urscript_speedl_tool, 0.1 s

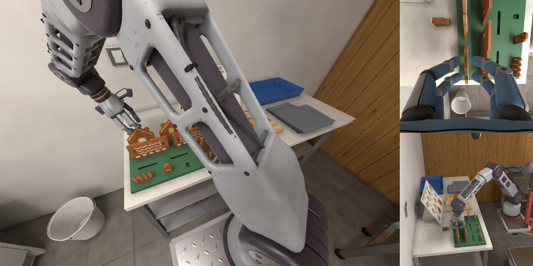R -281 368 437, 32 94 14, 38 1 -93, 19, tips 18 -18 147, 18 18 146, -18 18 147, -18 -18 146. Base. Camera 531, 0 69 72, 100 0 0

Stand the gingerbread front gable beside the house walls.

speedl(in_tool([0.000, 0.000, 0.000, 0.00, 0.00, 0.00]), a=5)
rq_move(216)
set_thumb([0.000, 0.000, 0.000])
set_index([0.000, 0.000, 0.000])
set_middle([0.000, 0.000, 0.000])
set_ring([0.000, 0.000, 0.000])
set_base([0.000, 0.000, 0.00])
